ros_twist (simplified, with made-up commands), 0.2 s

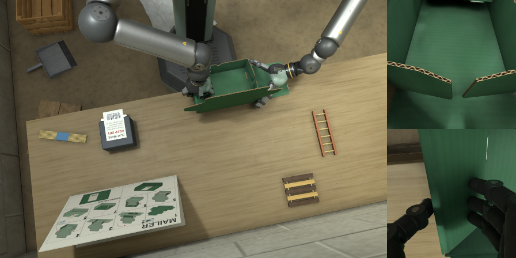R 494 -104 924, 1 1 -100, -1 100 1, 36, tips 0 -28 145, 23 28 147, 0 26 146, -23 26 147. L 487 120 893, -1 -87 -50, -100 2 0, 126, tips 0 98 130, 23 -96 132, 0 -96 133, -23 -95 133. Base. Camera 846 -194 2009, -19 4 -98, 19 98 0

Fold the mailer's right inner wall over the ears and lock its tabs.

right_twist: {linear: {x: 0.002, y: -0.006, z: -0.029}, angular: {x: -0.02, y: 0.00, z: 0.00}}
right_gripper: {position: 0.036}
right_thumb: {thumb_x: 0.000, thumb_y: 0.000, thumb_z: 0.000}
right_index: {index_x: 0.000, index_y: 0.000, index_z: 0.000}
right_middle: {middle_x: 0.000, middle_y: 0.000, middle_z: 0.000}
right_ring: {ring_x: 0.000, ring_y: 0.000, ring_z: 0.000}
left_twist: {linear: {x: -0.001, y: -0.003, z: 0.001}, angular: {x: 0.00, y: 0.00, z: 0.00}}
left_gripper: {position: 0.126}
left_thumb: {thumb_x: 0.000, thumb_y: 0.000, thumb_z: 0.000}
left_index: {index_x: 0.000, index_y: 0.000, index_z: 0.000}
left_middle: {middle_x: 0.000, middle_y: 0.000, middle_z: 0.000}
left_ring: {ring_x: 0.000, ring_y: 0.000, ring_z: 0.000}
cmd_vel: {linear: {x: 0.000, y: 0.000}, angular: {z: 0.00}}
